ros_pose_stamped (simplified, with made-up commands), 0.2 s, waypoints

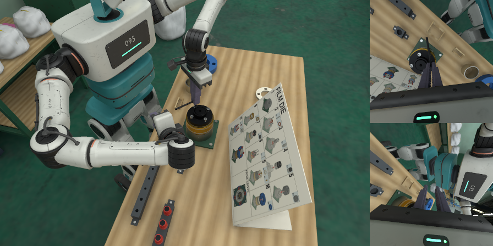R 369 -151 232, -75 43 -50, -44 25 87, 26. L 394 49 168, 0 0 -100, -91 41 0, 5. Base. Camera 734 -472 824, -37 49 -79, 82 58 -3
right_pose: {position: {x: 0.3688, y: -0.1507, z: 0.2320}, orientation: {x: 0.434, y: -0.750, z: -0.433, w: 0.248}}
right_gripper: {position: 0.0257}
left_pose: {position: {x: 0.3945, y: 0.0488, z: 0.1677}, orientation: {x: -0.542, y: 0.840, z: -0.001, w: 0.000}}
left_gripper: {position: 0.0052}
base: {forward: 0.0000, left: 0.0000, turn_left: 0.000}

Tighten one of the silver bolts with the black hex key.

right_pose: {position: {x: 0.3688, y: -0.1507, z: 0.2324}, orientation: {x: 0.434, y: -0.750, z: -0.433, w: 0.248}}
left_pose: {position: {x: 0.3936, y: 0.0477, z: 0.1696}, orientation: {x: -0.542, y: 0.840, z: -0.001, w: 0.000}}
left_gripper: {position: 0.0003}
base: {forward: 0.0000, left: 0.0001, turn_left: 0.000}
